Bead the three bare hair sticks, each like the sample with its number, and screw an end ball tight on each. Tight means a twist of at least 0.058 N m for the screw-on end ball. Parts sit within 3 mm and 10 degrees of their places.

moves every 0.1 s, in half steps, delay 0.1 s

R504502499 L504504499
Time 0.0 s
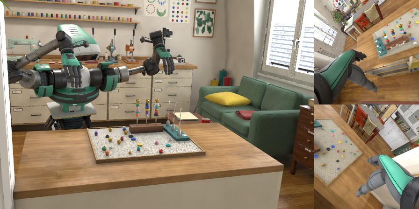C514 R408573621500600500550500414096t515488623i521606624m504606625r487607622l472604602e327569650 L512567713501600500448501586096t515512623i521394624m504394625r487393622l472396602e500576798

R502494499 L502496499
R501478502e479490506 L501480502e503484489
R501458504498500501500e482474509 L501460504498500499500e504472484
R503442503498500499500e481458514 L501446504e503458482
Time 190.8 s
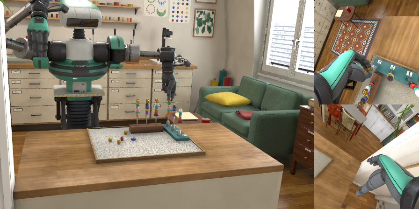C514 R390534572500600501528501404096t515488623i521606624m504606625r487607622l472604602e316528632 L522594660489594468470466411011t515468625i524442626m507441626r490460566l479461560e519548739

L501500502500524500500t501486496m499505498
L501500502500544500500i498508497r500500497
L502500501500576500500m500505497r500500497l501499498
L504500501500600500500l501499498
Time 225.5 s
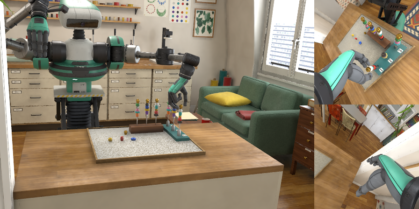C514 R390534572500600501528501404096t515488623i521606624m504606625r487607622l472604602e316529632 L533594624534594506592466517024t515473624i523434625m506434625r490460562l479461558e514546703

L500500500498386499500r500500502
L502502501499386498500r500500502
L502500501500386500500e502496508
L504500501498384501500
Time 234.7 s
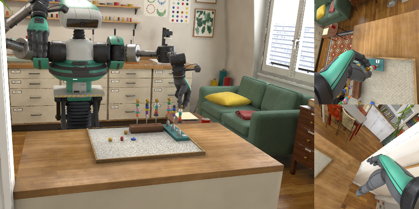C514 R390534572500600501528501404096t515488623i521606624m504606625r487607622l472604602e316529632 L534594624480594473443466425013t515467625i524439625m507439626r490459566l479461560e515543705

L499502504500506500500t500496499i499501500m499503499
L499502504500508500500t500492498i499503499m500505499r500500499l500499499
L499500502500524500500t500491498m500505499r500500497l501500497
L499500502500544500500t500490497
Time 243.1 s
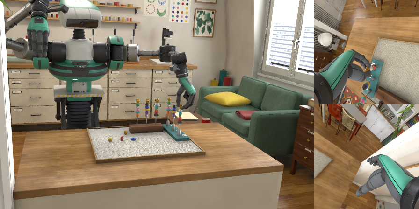C514 R390534572500600501528501404096t515488623i521606624m504606625r487607622l472604602e316528632 L534594624470594516417465543009t515465624i523441625m506440625r490459557l479460552e518543716

L494500500500614500500e494502472
L492498500498614501500
L492498500498614501500r500499499
L490500503498616501500
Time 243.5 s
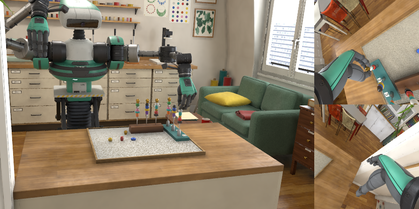C514 R390534572500600501528501404096t515488623i521606624m504606625r487607622l472604602e316529632 L534594624490594534473465590009t515465624i523441625m506441625r490458557l478459551e518544716

L491500505498616501500
L491500505500616500500e482502434
L491500507500616500500e480498429
L491500507501616502500
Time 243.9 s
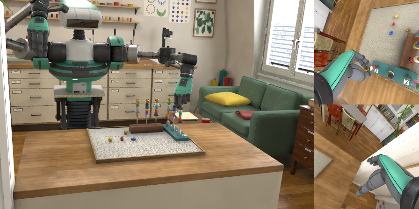C514 R390534572500600501528501404096t515488623i521606624m504606625r487607622l472604602e316529632 L534594624517594529546466582009t516465624i523441625m506441625r490457556l478459551e517545712

L492500508501616502500
L492500508502616501500
L492500510502616499500
L493500512502616499500t498488496m500505498e471496433
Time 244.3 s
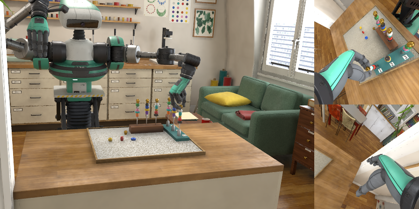C514 R390534572500600501528501404096t515488623i521606624m504606625r487607622l472604602e316529632 L534594624533594508591466524009t516465624i524441625m506441625r490457556l478459551e515546704

L495500512502616499500e472492443
L497500511502616499500e475494447
L499500511502614499500e478498452
L498500509502602501500e479498462
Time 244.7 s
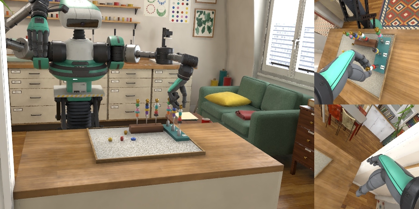C514 R390534572500600501528501404096t515488623i521606624m504606625r487607622l472604602e316529632 L534594624529594481580465451009t516465624i524441625m506441626r490457556l478459551e513544699

L498500509504578499500
L496500507502550499500
L496500507502524499500
hold
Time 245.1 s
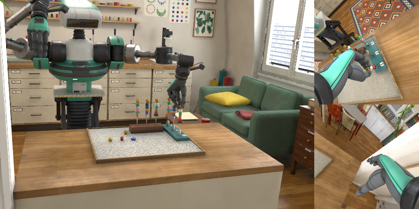C514 R390534572500600501528501404096t515488623i521606624m504606625r487607622l472604602e316529632 L534594624515594468542465416009t516465624i524440625m506441626r490457556l478459551e513543699

hold
L494500508502496499500t498491497i500503499m500504498
L494500508502492499500t499497499i500501499m500501499
L494500508502492499500t500501500i500499500m500499500
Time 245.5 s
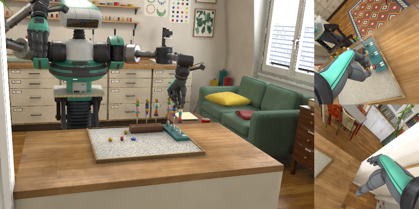C514 R390534572500600501528501404096t515488623i521606624m504606625r487607622l472604602e316529632 L534594624514594468539466415009t516465624i524440625m506441626r490457556l478459551e513543699

L494500508501488498500t500501500i500499500m500499500
L493500506501474498500t500502500i500498500m500498500
L495500505500456500500t500502500i500497500m500497500
L495500504500426500500t500506499i500494500m500494500r500501501l500501501
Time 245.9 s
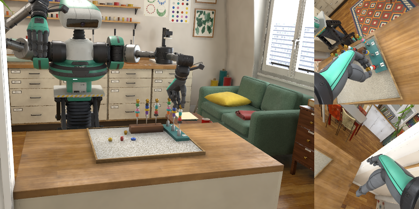C514 R390534572500600501528501404096t515488623i521606624m504606625r487607622l472604602e316529632 L533594624517594471547466419013t516468625i524439625m506439626r490457556l478459551e512544699

L494500502500402500500r500503503l501502503
L492502502500388500500t499504500i500498501m500497500r500502506l500502505e490504480
L494502502498386501500r500501504e495502491
L496500499498384499500r500500503
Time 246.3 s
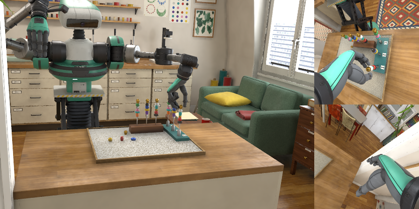C514 R390534572500600501528501404096t515488623i521606624m504606625r487607622l472604602e316529632 L533594624531594486586466461024t516473624i524433625m506434626r490460559l479460554e513545699

L498500499498384501500r500500502l501500502
L500502500500384500500r500500502l501500502
L502500499498386499500r500500502e505500511
L500502500499386498500r500500502l500500502
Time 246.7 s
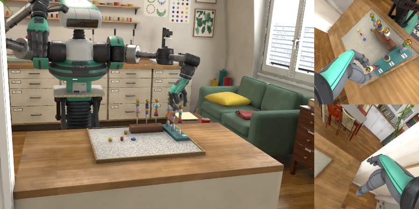C514 R390534572500600501528501404096t515488623i521606624m504606625r487607622l472604602e316529632 L533594624531594513587466535024t515473625i524434626m506433626r490460563l479461557e515546705

L502500499498386501500r500500502
L502500499498386501500r500500502l500500502
L505500503498384499500e502494508
L503500503499384498500
